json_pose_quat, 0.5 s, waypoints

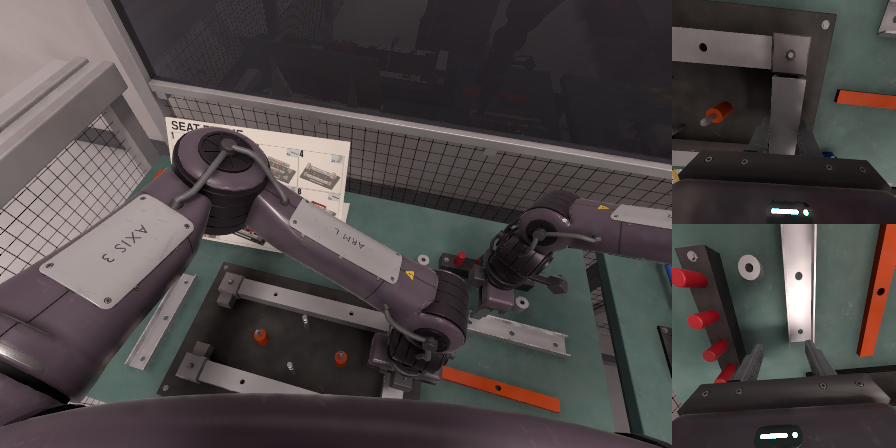R 399 -290 42, 0 0 -100, -97 22 0, 60. L 248 -104 58, 0 0 -100, -21 -98 0, 35. Base. Head 3 56. Camera 127 0 712, 56 3 -83, 4 -100 0
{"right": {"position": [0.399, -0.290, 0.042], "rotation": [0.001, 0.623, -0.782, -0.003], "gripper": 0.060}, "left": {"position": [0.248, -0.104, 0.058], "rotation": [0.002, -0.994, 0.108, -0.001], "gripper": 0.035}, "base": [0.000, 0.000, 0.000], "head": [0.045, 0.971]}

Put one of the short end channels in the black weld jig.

{"right": {"rotation": [0.001, 0.623, -0.782, -0.002]}, "left": {"position": [0.248, -0.105, 0.046], "rotation": [0.001, -0.994, 0.107, -0.002], "gripper": 0.000}}
